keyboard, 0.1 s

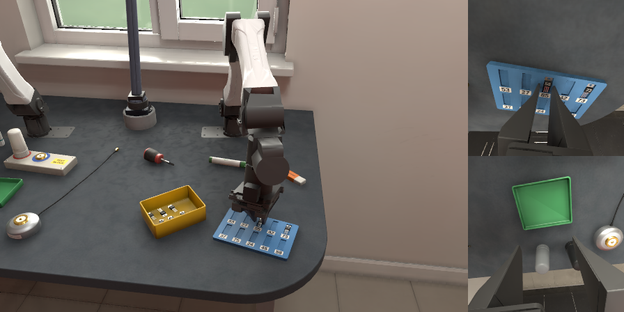R -590 454 673, 2 100 3, 100 -2 -4, 75. L 59 553 605, -7 98 -20, 92 -1 -38, 18. Camera 1394, 0 55 84, 100 0 0

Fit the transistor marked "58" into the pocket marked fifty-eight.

L> x5
